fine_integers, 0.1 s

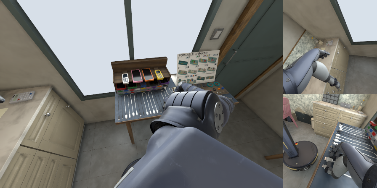R 169 -519 2, -29 32 -90, 68 73 4, 8, tips 18 31 106, 18 64 108, 6 44 74, -10 40 66, -21 39 60. L 608 60 454, 0 0 -100, -100 0 0, 96, tips 15 12 123, 21 -106 124, 4 -106 125, -13 -107 122, -28 -104 102. Base. Head -53 50. Camera 97 -61 690, 39 -51 -76, -79 -61 0
16947,-51932,218,-9970,-25436,-2713,755,1758,3112,10624,1768,6379,10778,610,4354,7427,-982,3988,6607,-2136,3936,5987,60765,5997,45419,22216,-22209,-7,9600,1505,1197,12309,2111,-10564,12424,399,-10617,12530,-1255,-10691,12154,-2815,-10436,10223,0,0,0,-9172,8679

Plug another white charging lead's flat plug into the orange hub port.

16960,-51950,-89,-9980,-25442,-2708,816,1723,3068,10620,1765,6332,10759,606,4372,7455,-985,3982,6599,-2099,3939,5954,60782,5981,45410,22214,-22206,-5,9600,1504,1196,12309,2111,-10564,12424,399,-10617,12530,-1256,-10692,12154,-2816,-10435,10223,-8,-1,2,-9168,8679
